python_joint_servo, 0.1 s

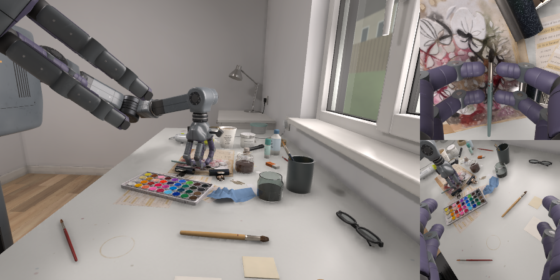R joints 65 107 -62 117 -39 53 -130, 544 -300 1064, 47 66 -59, 67 -70 -25, 151, tips 22 -87 176, 22 87 176, -22 87 176, -22 -87 176. L joints 44 42 -39 87 -124 102 -87, 636 231 753, 0 0 -100, -40 -92 0, 13, tips 22 16 156, 22 -16 155, -22 -16 155, -22 16 155. Torso joints 518. Camera 712 -633 1064, -4 97 -23, 100 5 1
right.servo_j([1.127, 1.863, -1.090, 2.043, -0.680, 0.929, -2.264])
right.gripper.move(0.151)
right.move_thumb(0.022, -0.087, 0.176)
right.move_index(0.022, 0.087, 0.176)
right.move_middle(-0.022, 0.087, 0.176)
right.move_ring(-0.022, -0.087, 0.176)
left.servo_j([0.769, 0.730, -0.683, 1.519, -2.166, 1.780, -1.521])
left.gripper.move(0.013)
left.move_thumb(0.022, 0.016, 0.156)
left.move_index(0.022, -0.016, 0.155)
left.move_middle(-0.022, -0.016, 0.155)
left.move_ring(-0.022, 0.016, 0.155)
torso.move(0.518)

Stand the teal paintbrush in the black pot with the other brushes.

left.servo_j([0.761, 0.734, -0.684, 1.523, -2.166, 1.772, -1.519])
left.move_index(0.022, -0.016, 0.156)
left.move_middle(-0.022, -0.016, 0.156)
left.move_ring(-0.022, 0.016, 0.156)
